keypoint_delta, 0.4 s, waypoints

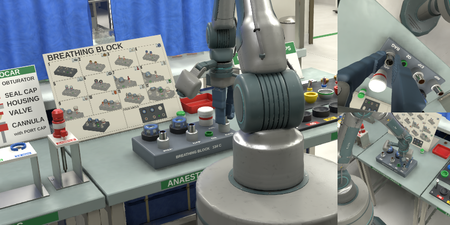R 117 584 1537, -3 100 -3, -68 -4 -73, 20. Base. Camera 673, -2 34 94, 100 6 0

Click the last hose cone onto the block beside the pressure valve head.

R500510499486500485513502514 B500500500
